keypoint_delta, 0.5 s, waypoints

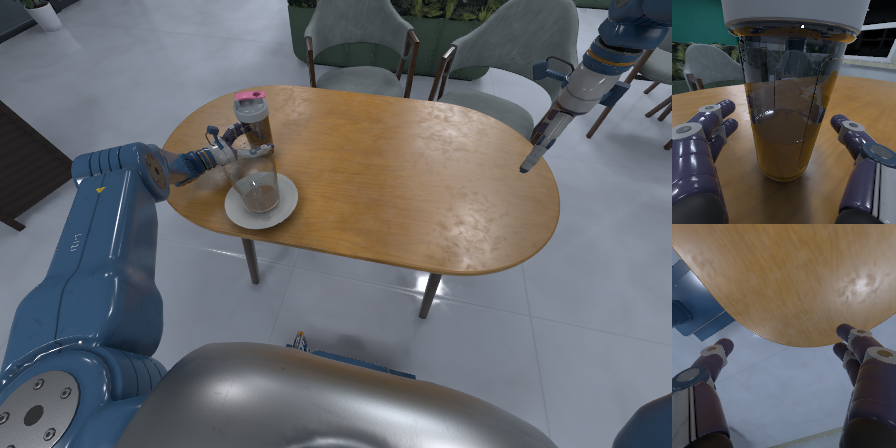R 386 352 407, 0 100 0, 65 0 76, 114, tips 0 -66 146, 12 65 147, -12 65 147. L -240 541 670, 76 5 65, 65 0 -76, 106, tips 0 62 145, 12 -61 147, -12 -61 147. Camera 605, 0 84 55, 100 0 0

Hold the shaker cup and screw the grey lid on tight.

R500500500t500501500i500500500m500500500 L472494475503500497497500504t500500500i500500500m500500500
